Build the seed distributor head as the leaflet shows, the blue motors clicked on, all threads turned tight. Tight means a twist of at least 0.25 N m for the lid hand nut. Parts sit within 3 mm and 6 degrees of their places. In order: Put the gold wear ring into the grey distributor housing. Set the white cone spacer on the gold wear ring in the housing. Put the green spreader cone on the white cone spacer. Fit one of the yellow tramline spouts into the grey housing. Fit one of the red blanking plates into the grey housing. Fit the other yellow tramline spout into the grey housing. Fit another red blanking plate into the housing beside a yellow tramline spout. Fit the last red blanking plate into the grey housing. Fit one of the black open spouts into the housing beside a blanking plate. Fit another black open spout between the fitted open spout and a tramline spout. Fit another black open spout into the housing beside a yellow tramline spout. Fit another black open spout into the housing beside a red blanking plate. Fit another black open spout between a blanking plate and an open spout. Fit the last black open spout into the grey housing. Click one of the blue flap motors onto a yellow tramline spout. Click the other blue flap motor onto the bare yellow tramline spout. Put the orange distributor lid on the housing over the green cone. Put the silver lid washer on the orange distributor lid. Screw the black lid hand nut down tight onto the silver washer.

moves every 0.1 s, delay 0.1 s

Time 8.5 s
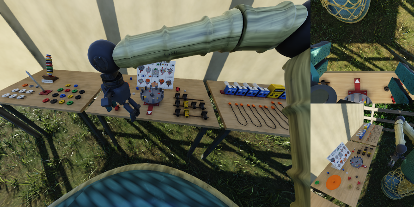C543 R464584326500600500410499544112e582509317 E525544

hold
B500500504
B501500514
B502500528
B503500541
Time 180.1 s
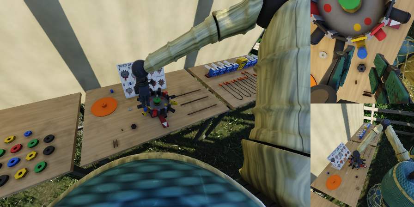C548 R481623366500600500536500407040e583506345 E496548

B502500539
R497501501 B502500552
B502500561
B503500567
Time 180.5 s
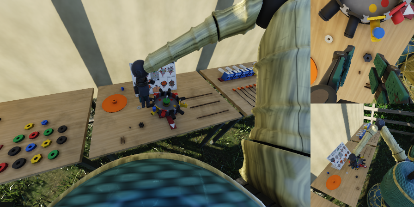C548 R480623366500600500536499407040e586506343 E496548

B503500569
R499500500 B503500567
B502500560
B502500549
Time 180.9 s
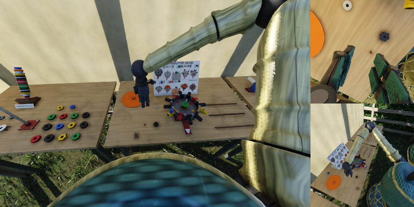C548 R480623366501600500536499407040e585506343 E496548

B502500535
R502500500 B501500519
hold
R502499499
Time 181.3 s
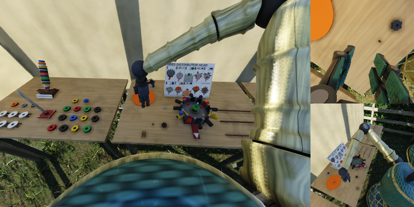C548 R481623366501600500536499407040e583506345 E496548

hold
hold
hold
hold
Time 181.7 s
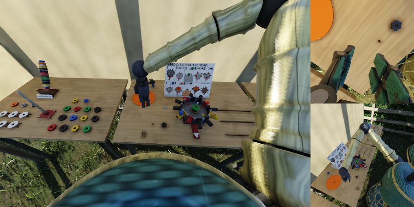C548 R481623366500600500536499407040e583506345 E496548

hold
R500500503500500500508
R500501508
R502503519
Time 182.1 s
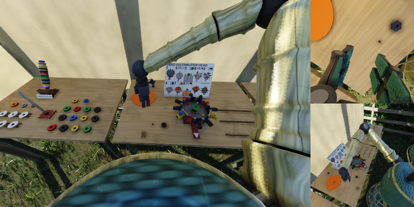C548 R481623367500600500536500407048e583506345 E496548

R504505532
R505511547
R506517557
R507521562
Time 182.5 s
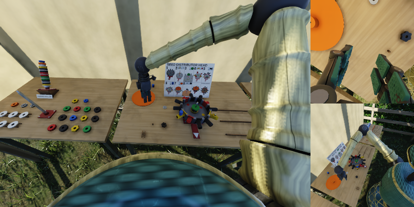C548 R483626383500600499536499407048e583511348 E496548

R507522564
R507523564e493533517
R507523564
R508524565
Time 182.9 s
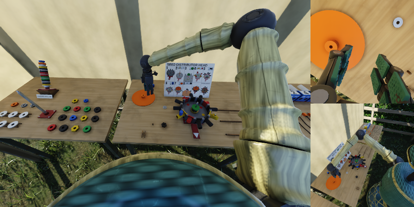C548 R487636411501600499536498407048e580524356 E496548

R507523565
R506523564502500501500
R506523564
R507523564
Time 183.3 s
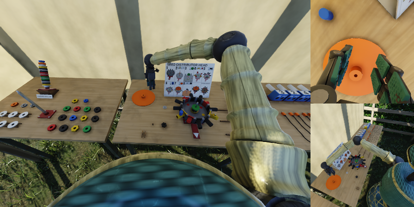C548 R490646439500600499536499407048e573541363 E496548

R507522561
R505519551
R503515539
R502509524
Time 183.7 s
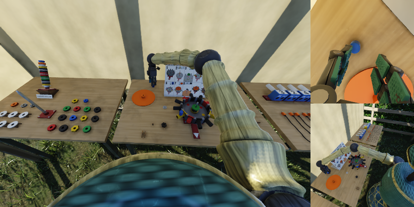C548 R494655462500600498536499407048e559559368 E496548

R500504512
R500501505
hold
hold
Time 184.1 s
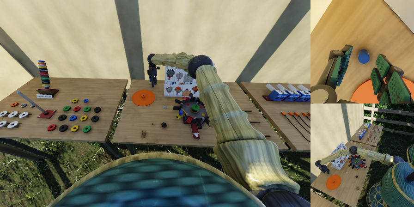C548 R494657468500600500536500407048e553566369 E496548

hold
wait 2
R501503499
R501507498
R501514498
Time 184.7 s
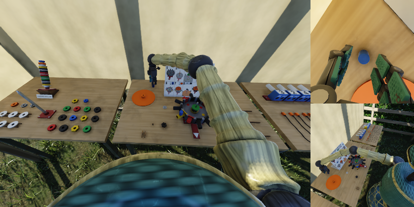C548 R495658467500600500536500407048e554565369 E496548

R501517498
R501515498
R500510499
hold
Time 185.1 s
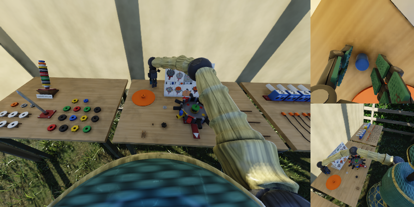C548 R495665467500600500536500407048e554569369 E496548

R499501500
R500500500500500500466
hold
R500499500
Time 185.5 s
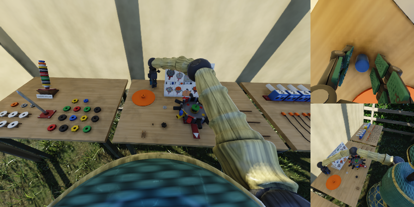C548 R495665467500600500536500407036e554570369 E496548

hold
hold
hold
R500495500
R500489499500500500490
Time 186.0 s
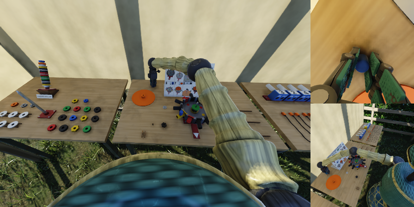C548 R495665467500600500536500407022e554570369 E496548

R500476496500499500500
R501463491500498500500
R505453478500496500500
R508449463499492500500
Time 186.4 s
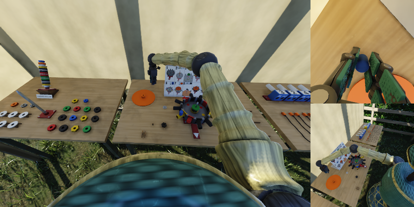C548 R495653464500600501538501408022e557562368 E496548

R512448449499489500500
R516449440499487500500
R520455435498486500500
R523463434498485500500
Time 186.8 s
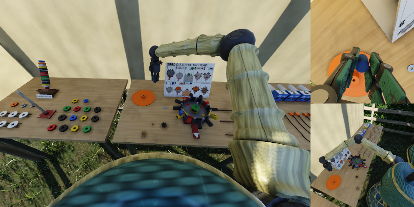C548 R500631441500600502553502415022e578539361 E496548

R526477437498484500500
R528489439498484500500
R531497442498484499500
R534500445499484499500
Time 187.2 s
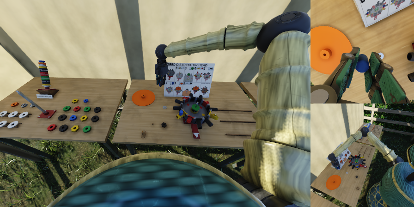C548 R511623414500600501572501430022e601525349 E496548

R538500448499485500500
R540500450498485500500e551503469
R543500453498484500500e551507467
R546501457499484499500e551509463
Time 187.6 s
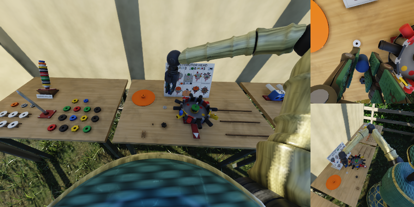C548 R528623392499600501586501448022e622523336 E496548

R549501459499485499500
R551500461499485500500
R555500464499484500500
R557500468499484499500
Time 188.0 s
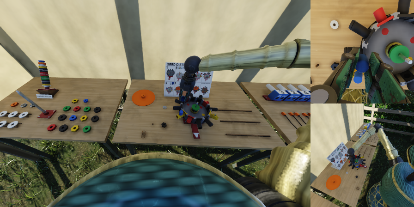C548 R549622374499600501595501470022e645528317 E496548

R559501471499485499500
R560502474499485499500
R561505477499485499500e541545440
R561508480500486499500
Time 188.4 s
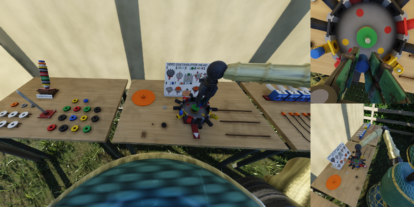C548 R575623361499600501600501492022e666541292 E496548

R556512484500488499500
R548516488499490499500
R534517492499493498500
R518515497500496499500
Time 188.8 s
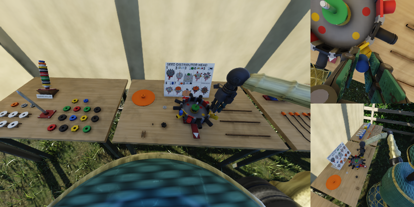C548 R597629355499600500600501509022e678562268 E496548

R507510499500498499500
R503505499
R501502500
hold
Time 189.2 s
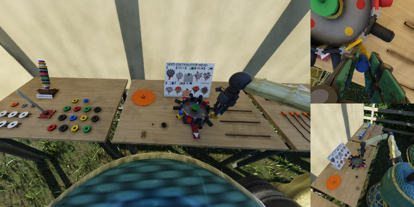C548 R600632354500600500599500512022e679566264 E496548

R499500500
hold
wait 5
R499499501
hold
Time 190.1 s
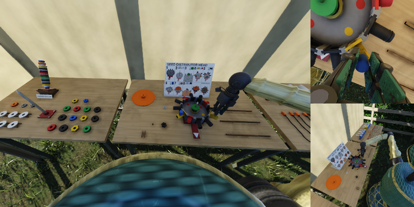C548 R600633354500600500599500512022e679566264 E496548

hold
hold
R499500499
R499502499
R500504498
